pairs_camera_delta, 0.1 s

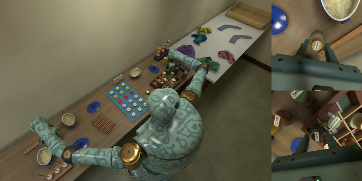R 317 -200 1386, -2 57 82, 25 80 -55, 48. L -577 323 1001, -2 59 81, -99 -11 5, 48. Base. Camera 1958, 2 -58 -82

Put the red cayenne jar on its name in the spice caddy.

R: position x=+1 y=-6 z=-8 rotation rx=+0.0 ry=+0.0 rz=+0.0 | L: position x=+0 y=+0 z=+0 | base forward=+0 left=+0 turn_left=+0.0
